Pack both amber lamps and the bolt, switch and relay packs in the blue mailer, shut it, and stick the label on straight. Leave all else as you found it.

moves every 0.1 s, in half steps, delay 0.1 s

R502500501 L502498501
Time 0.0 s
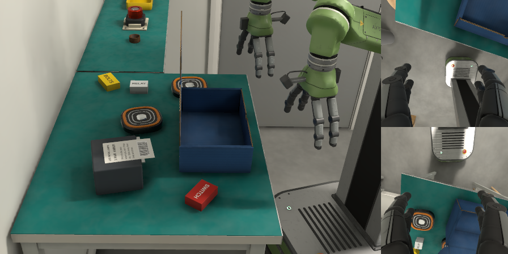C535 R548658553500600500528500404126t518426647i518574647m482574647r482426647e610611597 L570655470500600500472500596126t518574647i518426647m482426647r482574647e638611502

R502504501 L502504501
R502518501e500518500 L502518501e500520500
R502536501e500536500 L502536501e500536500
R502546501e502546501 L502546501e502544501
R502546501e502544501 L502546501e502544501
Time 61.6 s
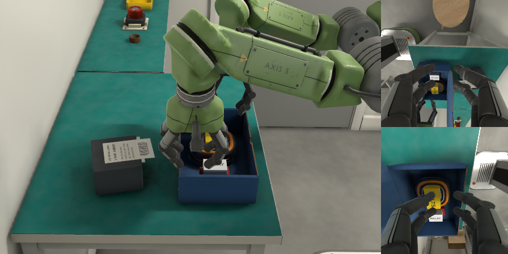C535 R525659497500599485600500501035t518475646i518525646m482526646r482474646e601617514 L502634417501597525400501500036t518526647i518474647m482474647r482526647e577591411

R469468597 L474472571e471486527
R471464595498500500500 L480480550
R471460595 L488486531502500500500
R469454593498502502500 L496494514
R468448587498502502500
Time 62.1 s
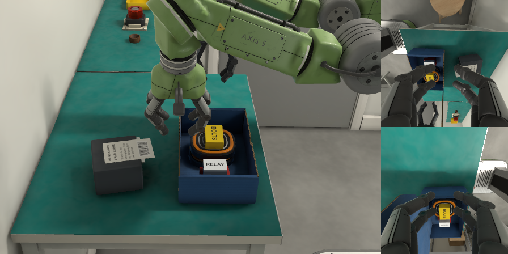C535 R516650523500598483600500501035t518475646i518525646m482526646r482474646e592608524 L496628431500596527400501499036t518526647i518474647m482474647r482526647e571586418

R461440576496500500500
R453436559492500499500 L504498498
R446436514488500501500
R446442466486500502500
R453454438486500502500
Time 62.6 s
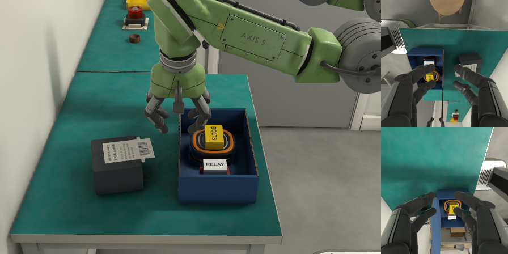C535 R503635535501597474600499501035t518475646i518525646m482526646r482474646e578593534 L495628432500596527400500499036t518526647i518474647m482474647r482526647e571586418

R465466436488500501500
R478476449490500501500
R488484468
hold
R502498498
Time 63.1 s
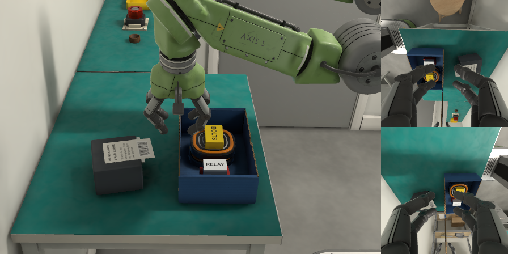C535 R495628523501594466600500501035t518475646i518525646m482526646r482474646e570587531 L496628431500596527400500500036t518526647i518474647m482474647r482526647e571586418

hold
hold
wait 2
R504498496 L504498498
L504498496
hold
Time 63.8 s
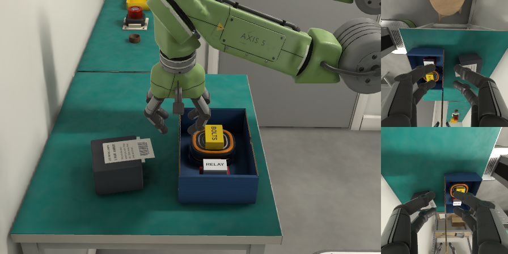C535 R495628522500594466600500501035t518475646i518525646m482526646r482474646e570587531 L496628431500596527400500500036t518526647i518474647m482474647r482526647e571586418

hold
hold
R505510495498500500500t500504500i500496500m500495500r500504500 L506512503t500494500i500506500m500506500r500494500
R507524489 L509526507t500489500i500512500m500511500r500489500
R508534487t500504500m500495500r500504500 L509536511t500496499i500507499m500506499r500494499
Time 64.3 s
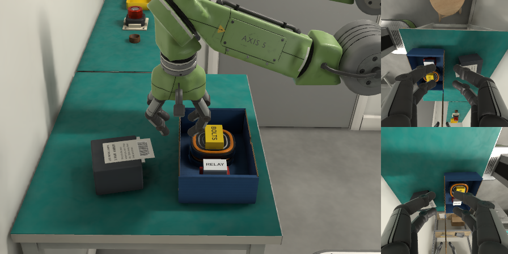C535 R496631521501594465600500501030t518477646i518523646m482523646r482477646e570589531 L496631431500596527400500500026t518520647i518479647m482479647r482521647e572588418

R506534487t500504500i500496500m500495500r500504500 L505534511502500502500t500487495i500520493m500520493r500480493
R504528486t500504500i500496500m500495500r500504500 L503530508t500497500i500503500m500503500r500497500
R503522490t500504500i500496500m500495500r500504500 L503522506t500494498i500509497m500508497r500492497
R503514494t500504500i500496500m500495500r500504500 L504514504500500500500t500486494i500519490m500519491r500481491
Rt500504500i500496500m500495500r500504500 L502508502t500479490i500529483m500529484r500471484
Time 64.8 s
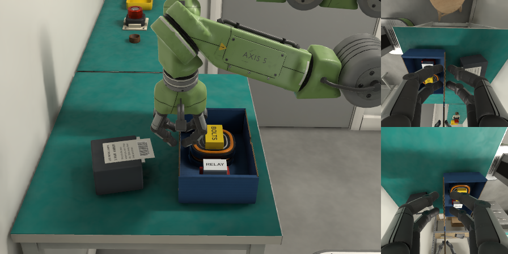C535 R496638518501594465600500501018t518483646i518518646m482516647r482482646e571595529 L496639434500596528400500500000t518509643i518494643m482493642r482508643e573593419

R502500498t500504500i500496500m500495500r500504500 L502502500t500487494i500519490m500519491r500480490
Rt500504500i500496500m500495500r500504500 L504502500t500495498i500509496m500509496r500490496
R504502498t500504500i500496500m500495500r500504500 L504504500t500500501i500503500m500502500r500497500
Rt500504500i500496500m500495500r500504500 Lt500502501i500500501m500500501r500499500
R502502500t500504500i500496500m500495500r500504500 L504506502t500502501i500498501m500498501r500501501
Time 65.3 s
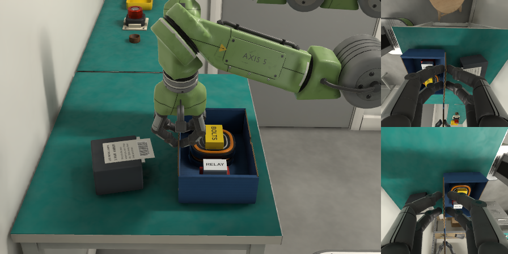C535 R496638518500594465600500501007t518489646i518513646m482509647r482488646e571595529 L496638434499596528400499500000t518509644i518494643m482493643r482508644e573593419

R502502500500502500500t500504500i500496500m500495500r500504500 L506508503500498498500t500503501i500497501m500497501r500502501
R506500499500512500500t500499500i500496500m500499500r500504500 L510506501500488500500i500496501m500496501r500503501
R512500499500524500500i500496500r500504500 L514500502500476500500t500501501i500498501m500498501r500502501
R520500498500538500500t500499500i500496500r500499500 L522496503500464500500t500503501i500495502m500495502r500505502
R525500497500546500500t500507497i500493497m500489495r500507497 L526496503500456500500t500502501
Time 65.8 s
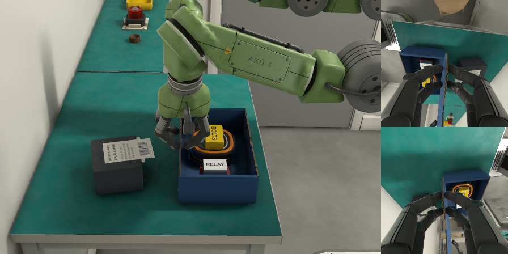C535 R497639518495594466599500484002t518489647i518506646m482509648r482492647e575600529 L498640434495596527401500483008t518513646i518489645m482488645r482512646e577596419

R525498493500552500500t500519491i500480488m500474486r500521488 L526500505502450500500t500502501r500503501
R523498491500554500500t500528484i500469477m500462474r500534477 L523502509504448502500i500498501m500499501
R521498488500554502500t500529482i500467475m500459470r500535475 L523508509509448507500t500499500
R521498488500552502500r500534476e538534484 L525512509515448512500t500497499
R522496486500552502500e540526483 L527516509518448514500t500496499
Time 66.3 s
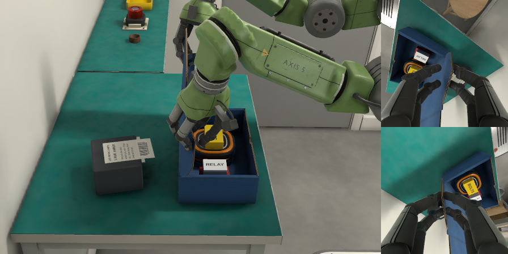C535 R503639516478594472580501440000t518491646i518504645m482507647r482495645e587612525 L504641436477594527420498440016t518518648i518486647m482485647r482515647e592605420

R522498484498554504500i500467476m500460471e536530482 L529516513518448516500t500495499e540530501
R522498482498554504500 L526518515516448520500t500495499
R520500482498554504500 L526518519513448524500t500495499
R520502482497552506500 L526520521513448526500t500495498
R520504480497552508500 L524522521513448528500
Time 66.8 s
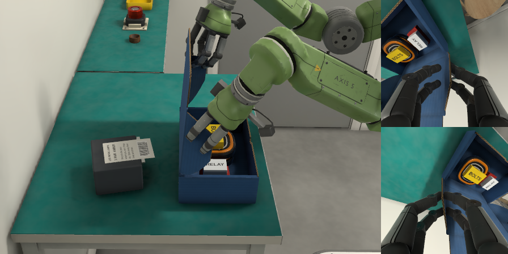C535 R507639512463592485542502409000t518492646i518504645m482507646r482495645e597621520 L509645440448583521458497409013t518515647i518486647m482485647r482515647e614618422

R521504478495552507500 L524526523512450532500
R523506478495550509500 L524526523510450535500
R525508479494546515500 L524528523510452539500
R526512481492542519500 L524530523507458543500t501498499
R526514485493530521500 L522528519506472539500
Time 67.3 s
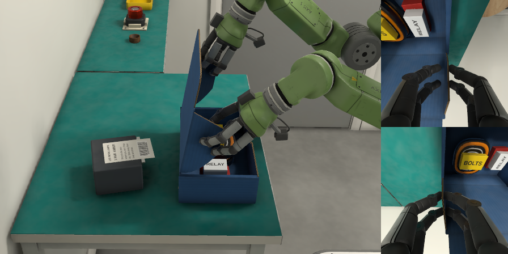C535 R512641508450587499503500400000t518492646i518504645m482506646r482494645e606627516 L513650444422563500499500400012t518514646i518486647m482485647r482515647e632626422

R525516489496518520500 L519522512504484533500t501498500
R523516493498508518500 L513518506503492525500
R521514494498502516500 L512514503500496518500t500499500
R513508495499500510500 L508508503501500510500
hold
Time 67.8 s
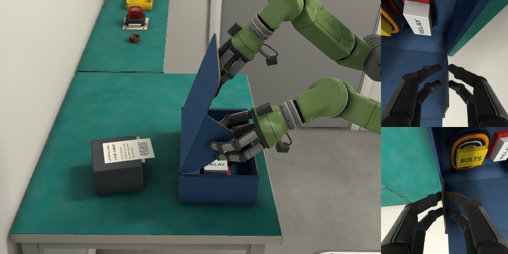C535 R517644507437577503490496401000t518492646i518504645m482506646r482494645e621635517 L517654447410543492511503401012t519514647i518486647m482485647r482515647e642631418

L500502498500500502500
hold
L502500500
hold
R502502496i500468477m500462472r500536475 Li500503500m500503500r500497500
R506504497502498504500 L504502498500502504500t500499500i500505500m500505500r500495500
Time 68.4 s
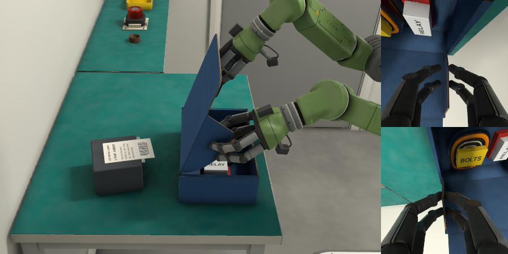C535 R517644507436577503490496401000t518492646i518504645m482506646r482494645e622636517 L517655447410542492510503401013t519514647i518486647m482486647r482515647e643632418

R510508497503496508500 L506506497499502508500i500506500m500506500
R516514498502494514500 L511510495498504514500i500506500m500506500r500500499
R520518500504492519500 L513514493498506518500i500506500m500506500r500501500
R522522501504490521500 L513516491497508522500t500494498i500507497m500507497r500492497
R522524501505490523500 L513518491495508524500t500483493i500521488m500521488r500476489
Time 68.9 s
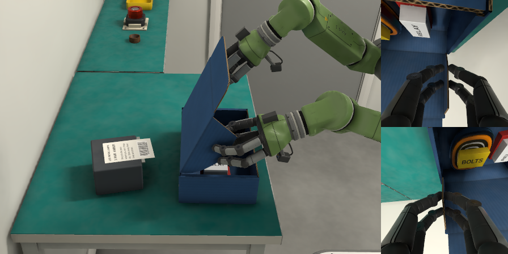C535 R520646508428569502494497400000t518492646i518504645m482506646r482494645e634639519 L519657446405532495506503400004t519514647i518494647m482494647r482513647e648634416

R520524500505492523500 L513518493495508522500t500474486i500531477m500531477r500464478
R518522500504492521500 L513516495496506518500t500474484i500533475m500535473r500463475
R512516499502494514500 L508512497498504514500m500534475
R508510499 L506506501499502508500
R504506498502498504500
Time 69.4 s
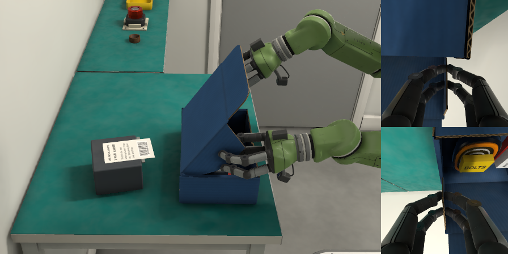C535 R524650508418557500500499400000t518492646i518504645m482506646r482494645e647641521 L521661444401517499501500400000t519510645i518497644m482496645r482508645e652638414

L502500500
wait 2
Rt500515493i500482491m500479489r500520489
R502502498t500501500i500499500m500499500r500501500
R504502498t500499500i500501500m500501500r500499500
Rt500499500i500501500m500501500r500499500
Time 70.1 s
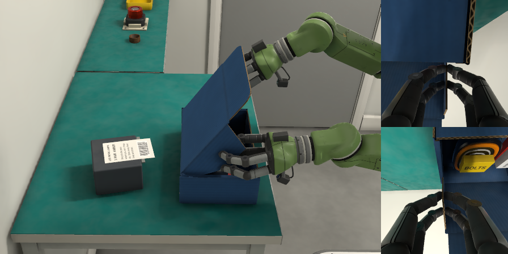C535 R524650508417556499500499400000t518490646i518505645m482507647r482492646e648640522 L521661444401516499501500400000t519509645i518497644m482496645r482509645e652638414

R504502500t500499499i500501499m500501499r500499499
R506500501t500498499i500502499m500502499r500499499
R512494499t500491500i500510501m500511500r500491500
R520484498t500484500i500517502m500516500r500483500
R542470501t500482500i500521501m500519500r500481500
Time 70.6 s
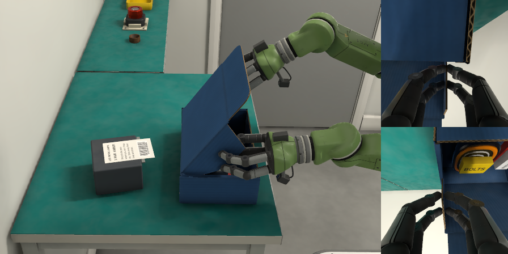C535 R526650508417556499501499400007t518486646i518509645m482511646r482488646e649640522 L521661444401516499501500400000t519509645i518497644m482496645r482508645e652638414

R562456501502500498500t500483500i500521501m500519500r500481500
R573438496506494497500i500516500m500515500r500487500
R572426490511484493500
R555416480520470486500
R534410470529458479500
